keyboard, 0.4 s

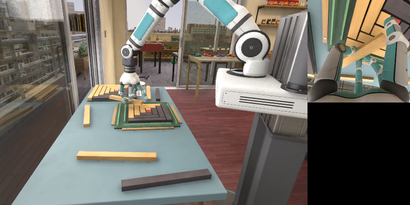R -120 349 960, -1 100 0, -45 -1 -89, 25, tips 0 -21 146, 90 -29 145, 12 16 146, -11 17 145, -91 -30 145. Base. Camera 424, 1 36 93, 100 -3 0

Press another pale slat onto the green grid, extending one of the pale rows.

> d60 w38 q16 x15 index -1 1 1 ring -1 0 1
